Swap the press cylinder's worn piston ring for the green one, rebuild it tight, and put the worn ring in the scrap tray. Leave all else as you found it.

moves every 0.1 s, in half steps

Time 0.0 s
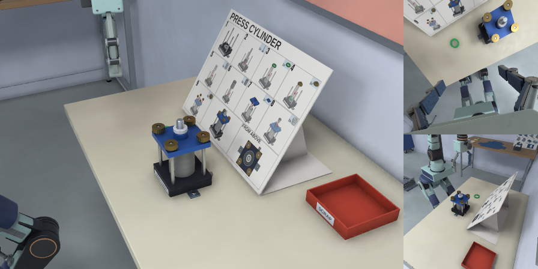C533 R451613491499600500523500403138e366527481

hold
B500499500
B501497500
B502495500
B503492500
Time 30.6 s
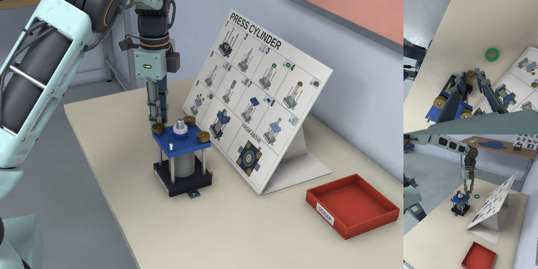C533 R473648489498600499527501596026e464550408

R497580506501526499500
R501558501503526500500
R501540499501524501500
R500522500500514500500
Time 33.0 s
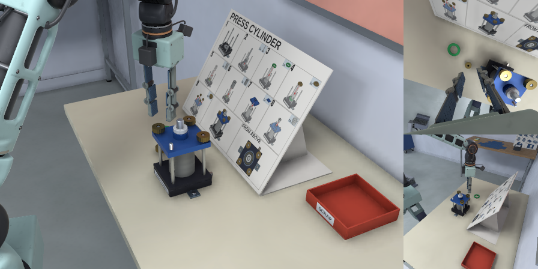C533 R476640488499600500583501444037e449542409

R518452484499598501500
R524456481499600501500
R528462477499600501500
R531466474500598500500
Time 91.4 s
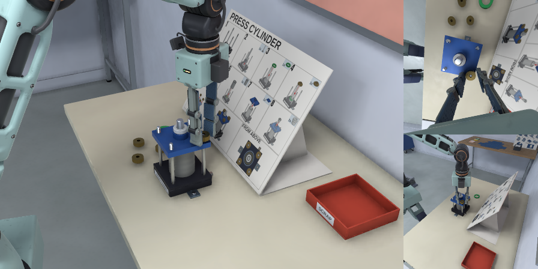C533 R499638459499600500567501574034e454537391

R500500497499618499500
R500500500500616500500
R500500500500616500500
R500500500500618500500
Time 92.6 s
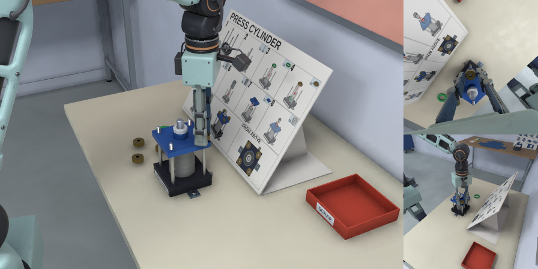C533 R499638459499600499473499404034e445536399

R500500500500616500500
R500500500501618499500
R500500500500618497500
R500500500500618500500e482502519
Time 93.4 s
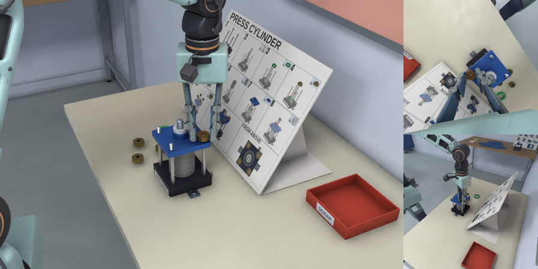C533 R499638459499600499400499502027e440536403

hold
hold
R500500500500490500500
R500500500500450500500
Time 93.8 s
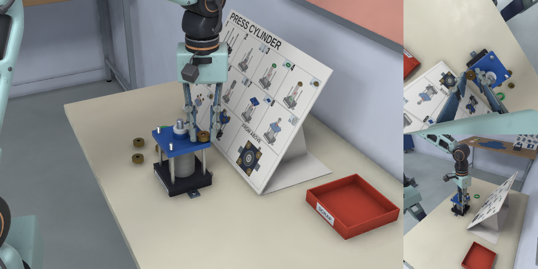C533 R499638459499600499400499494027e440536403

R500500500500406500500
R500500500500386500500
R500500500500384500500
R500500500500382500500
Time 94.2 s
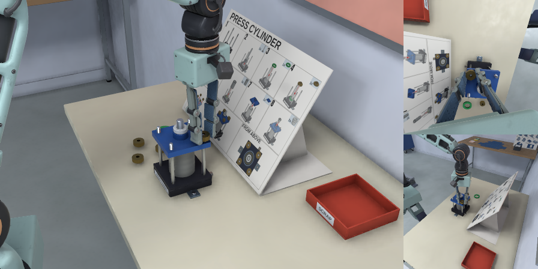C533 R499638459499600499439499421027e442536401

R500500500500384500500
R500500500500384500500
R500500500499382501500
R500500500499382501500
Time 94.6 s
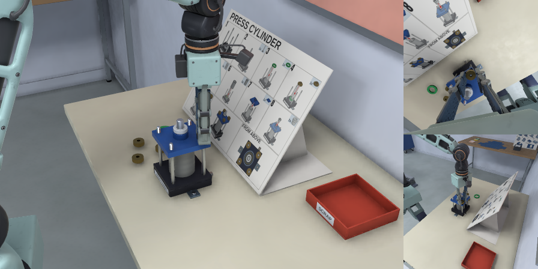C533 R499638459499600499511499401027e445536398

R500500500500382500500
R500500500500382500500
R500500500500382500500
R500500500499382501500
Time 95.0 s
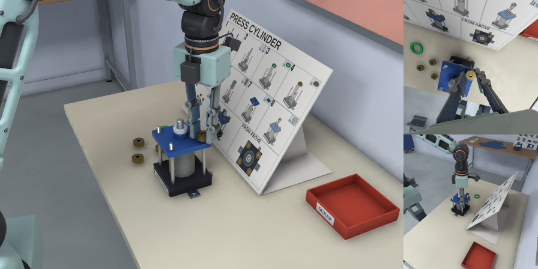C533 R499638459499600499590500456027e447536396

R500500500499380501500
R500500500500382500500
R500502500501384501500
R500500500501382501500
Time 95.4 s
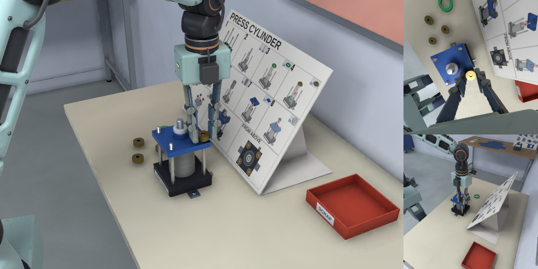C533 R499638459499600500590501543027e450536393

R500500500500382500500
R500500500500382500500
R500500500499384501500
R500500500499384501500
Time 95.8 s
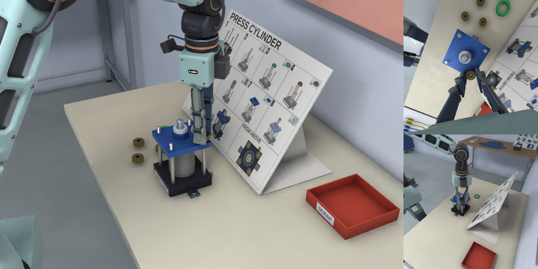C533 R499637459499600500523501597027e454537391

R500500500500390500500
R500500500500432500500
R500502500500476500500
hold
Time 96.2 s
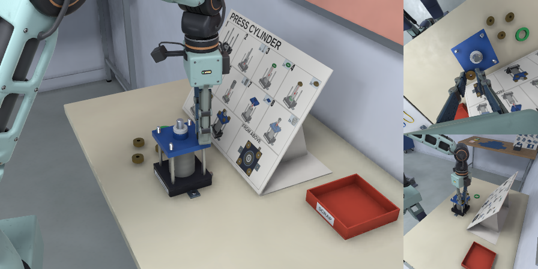C533 R499637459499600500481500598027e456538389

hold
R500502500500502500510
R500502500500502500507
hold
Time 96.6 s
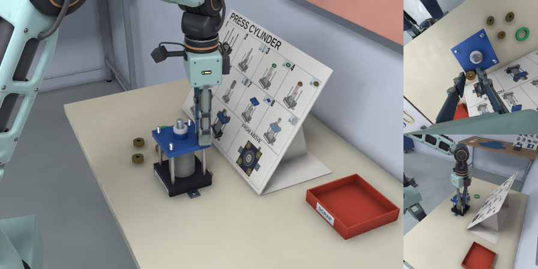C533 R499638459499600500482500598034e456538389

R500500500
R500498500500508500500
R500498500500548500500
R500500500500594500500
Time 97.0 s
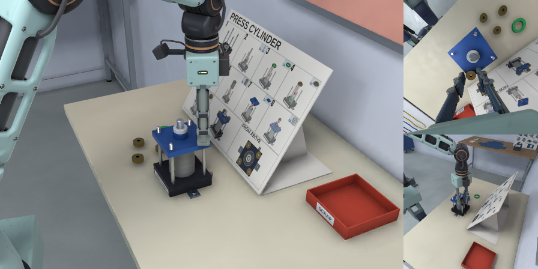C533 R499638459499600500507500600034e455537389

R500500500500614500500
R500500500500618500500
R500500500500618500500
R500500500500616500500
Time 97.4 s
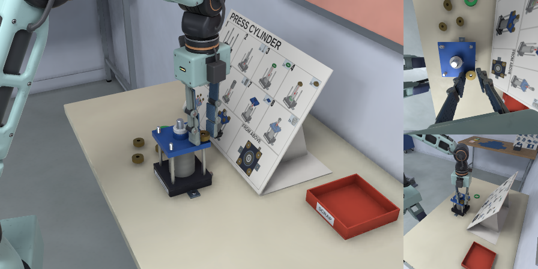C533 R499638459499600500582501557034e452537392

R500500500500616500500
R500500500500618500500
R500500500500618500500
R500500500500618500500
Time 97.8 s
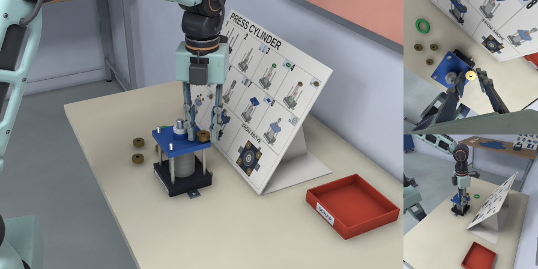C533 R499638459499600500596501472034e449536395

R500500500500618500500
R499498501500618500500
R500498500500618500500
R500500500500618500500
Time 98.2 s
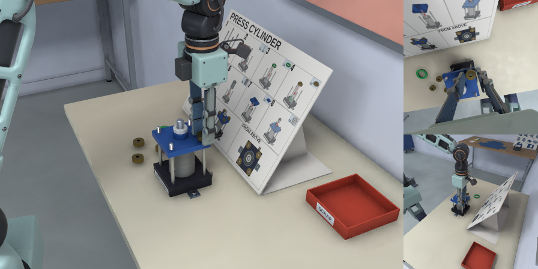C533 R499638459499600500538500408034e446536397

R500502500500616500500
R500500500500618500500
R500500500500616500500
R500500500500618500500
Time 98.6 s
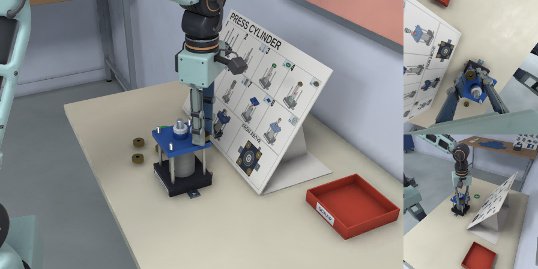C533 R499638459499600500452499412034e444536399

R500500500499618499500
R500500500500618500500
R500500500500618500500
R501500499500610500466
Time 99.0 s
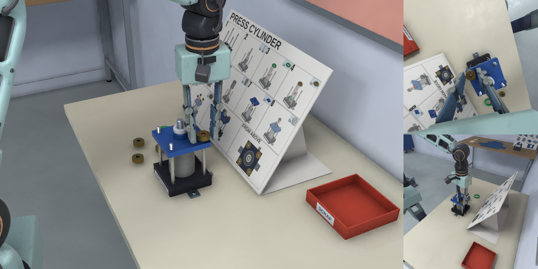C533 R499638459499600499402499482034e441536402

R500500500500568500500
hold
hold
hold
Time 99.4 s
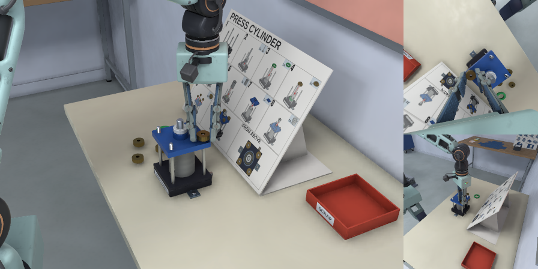C533 R499638459499600499400499502027e440536403

hold
R500500500500492500500
R500500500500450500500
R500500500500406500500
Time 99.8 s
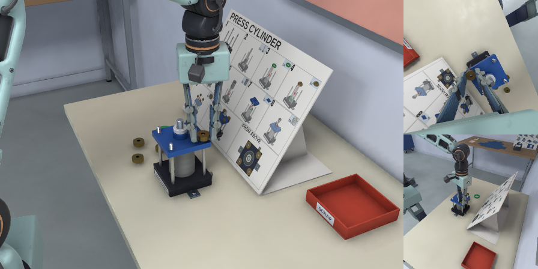C533 R499638459499600499401499486026e441536402

R500500500500386500500
R500500500500384500500
R500500500500382500500
R500500500500382500500
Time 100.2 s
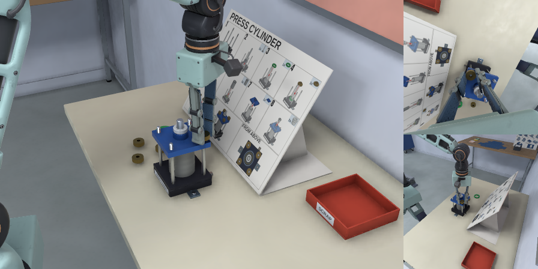C533 R499638459499600499448499415026e443536400

R499500499500382500500
R499500499500384500500
R499500499500382500500
R499500499499382501500
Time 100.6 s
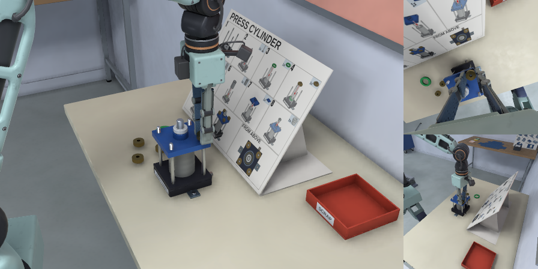C533 R499638459500600499544500410026e446536397

R499500499499382501500
R499500499499382501500
R499500499499382501500
R499500499499382501500
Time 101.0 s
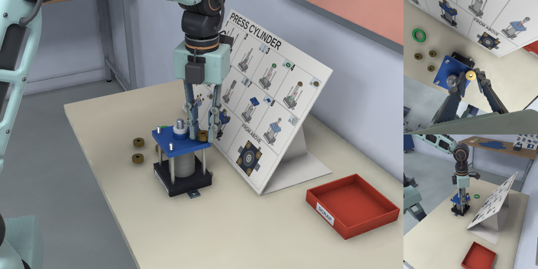C533 R499638459499600499597501478026e449536395

R499500499500382500500
R499500499500382500500
R499500499499382501500
R499500499499382501500
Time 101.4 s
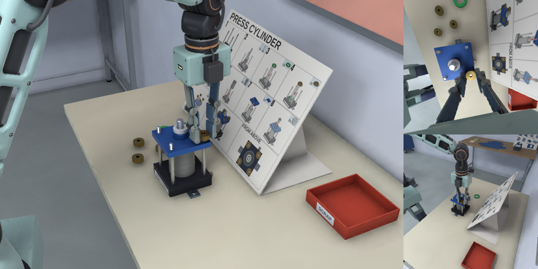C533 R499637459499600500578501562026e452536392

R499500499500382500500
R500500500499382501500
R500500500499382501500e514504491
R500500500500392500510
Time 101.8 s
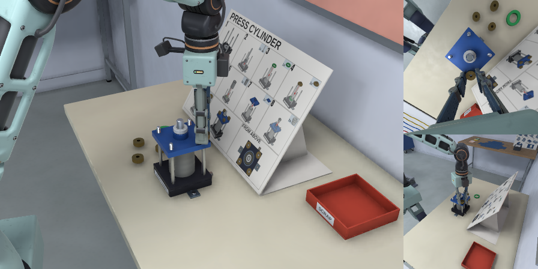C533 R499637459499600500502500600027e455537390

R500500500500432500507
hold
R500500500500496500500
R500500500500508500500
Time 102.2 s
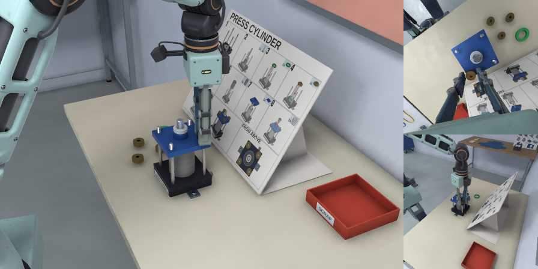C533 R499637459499600500481500598034e456537389

R500500500500550500500
R500500500500594500500
R500500500500614500500
R500500500500616500500
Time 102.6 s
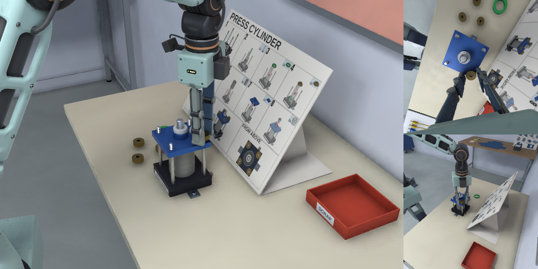C533 R499637459499600500549501587034e454537391

R500498500500618500500
R500498500500618500500
R500500500500618500500
R500502500500618500500
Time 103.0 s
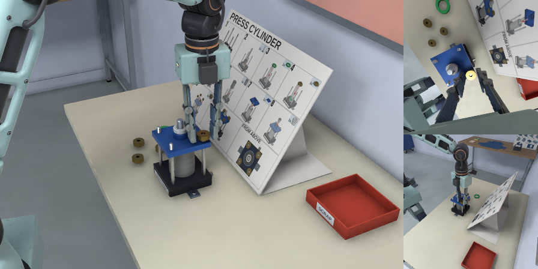C533 R499637459499600500599501517034e450536393

R500500500500620500500
R500500500500618500500
R500500500500618500500
R500500500500618500500
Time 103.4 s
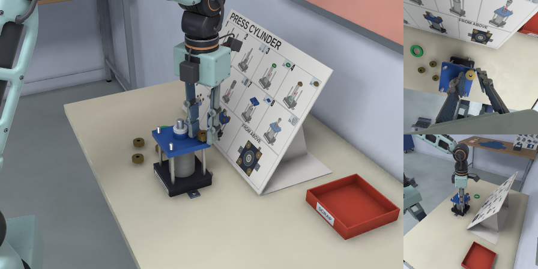C533 R499638459499600500575500433034e447536396

R500500500500618500500
R500500500500618500500
R500500500500618500500
R500500500500618500500
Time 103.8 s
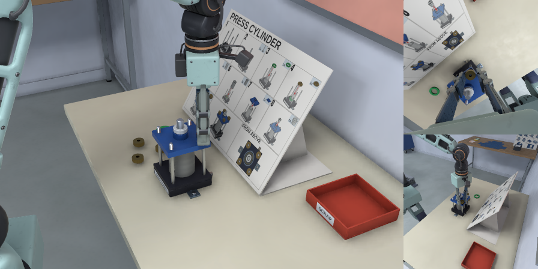C533 R499638459499600500505500400034e445535398

R500500500500616500500
R500500500500618500500
R500500500500618500500
R500500500500616500500
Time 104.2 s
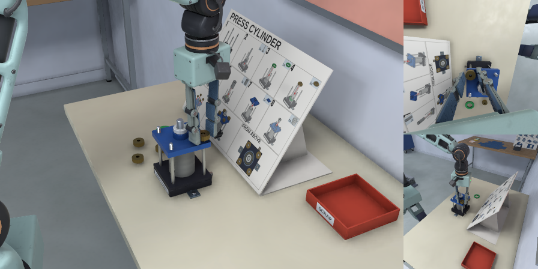C533 R499638459499600500419499441034e442536400

R500500500499618499500
R500500500500610500500
R500500500500570500500
hold
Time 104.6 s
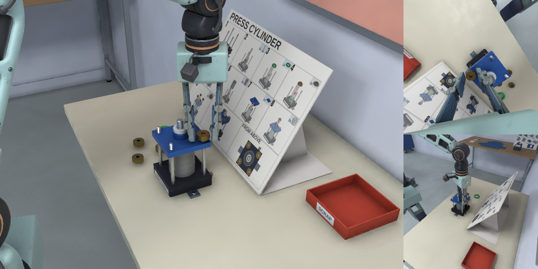C533 R499638459499600499400499502034e440536403

hold
R500498500500500500500
hold
hold
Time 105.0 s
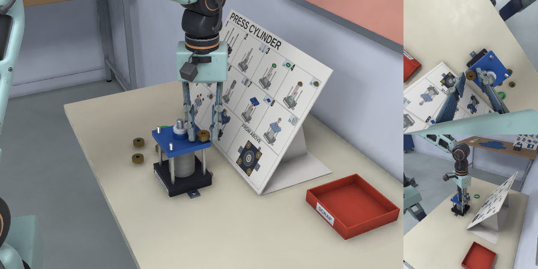C533 R499637459499600499400499502034e440536403

R499500501500498500467
hold
R500500500500500500500
hold
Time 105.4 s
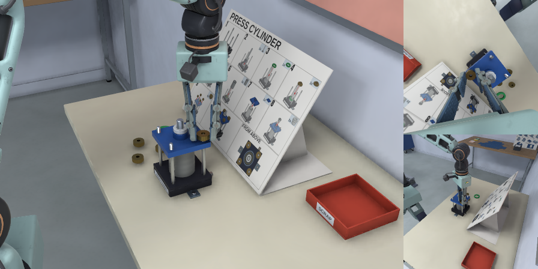C533 R499637459499600499400499502027e440536403

hold
hold
R500500500500492500500
R500500500500450500500
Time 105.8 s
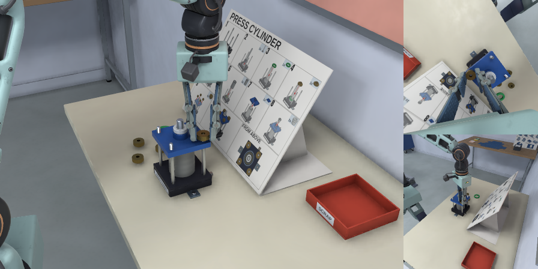C533 R499637459499600499400499499026e440536403

R500500500500406500500
R500500500500388500500
R500500500500382500500
R500500500500382500500
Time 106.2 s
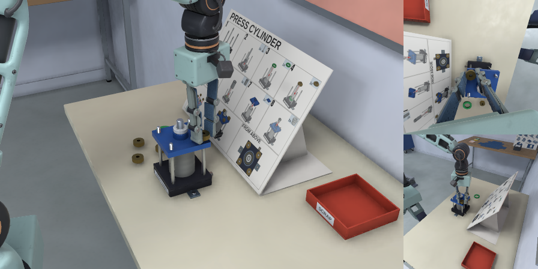C533 R499637459499600499439499421026e442536400

R500500500500384500500
R499500499499384501500
R499502499499382501500
R499502499499382501500
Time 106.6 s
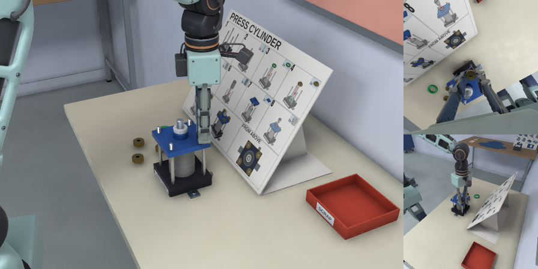C533 R499637459500600499522500402026e445535398

R499502499499382501500
R499502499499380501500
R499502499499382501500
R499502499499382501500
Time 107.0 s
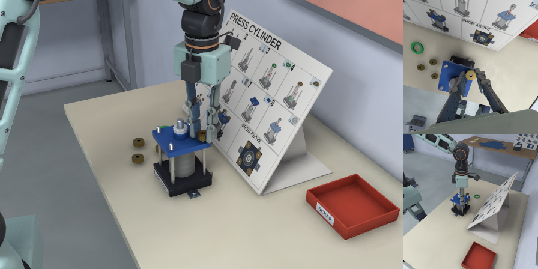C533 R499637459499600500585500447026e448536395

R499502499499382501500
R499502499499382501500
R499502499500382500500
R499502499500382500500
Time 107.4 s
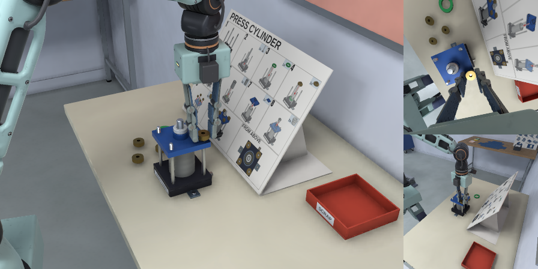C533 R499637459499600500594501533026e451536393

R500502497499382501500
R500502497499384501500e510504493
R499502499500384500500
R500502500500382500500
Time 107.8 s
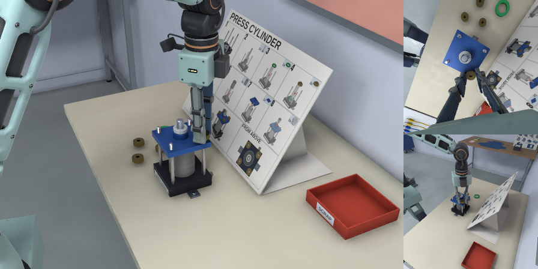C533 R499637459499600500534500594026e453537390

R500500500499390501500
R500496500500430500500
R500492500
hold
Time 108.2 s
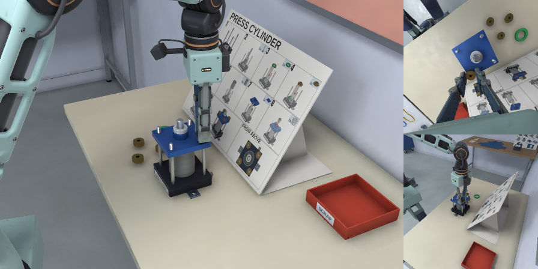C533 R499636459499600500481500598026e455537388

R501498501500500500500
hold
hold
R500482500500506500500
